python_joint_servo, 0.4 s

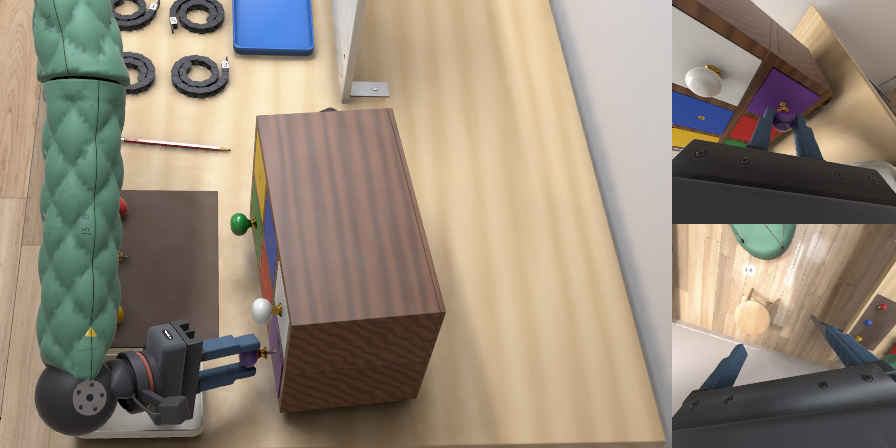R joints 107 27 -85 122 -71 93 -84, 541 47 400, 0 0 -100, 0 100 0, 110. L joints 89 28 -125 67 40 -100 -123, 983 456 73, 19 95 -26, 27 -30 -91, 28. Torso joints 678. Camera 1498 41 1222, -42 43 -80, 61 79 10
right.servo_j([1.875, 0.466, -1.485, 2.127, -1.231, 1.615, -1.463])
right.gripper.move(0.110)
left.servo_j([1.551, 0.492, -2.176, 1.163, 0.691, -1.751, -2.141])
left.gripper.move(0.028)
torso.move(0.678)

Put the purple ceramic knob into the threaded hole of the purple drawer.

right.servo_j([1.874, 0.467, -1.486, 2.128, -1.233, 1.614, -1.462])
left.servo_j([1.621, 0.560, -2.262, 1.329, 0.595, -1.573, -2.597])
left.gripper.move(0.022)
torso.move(0.679)
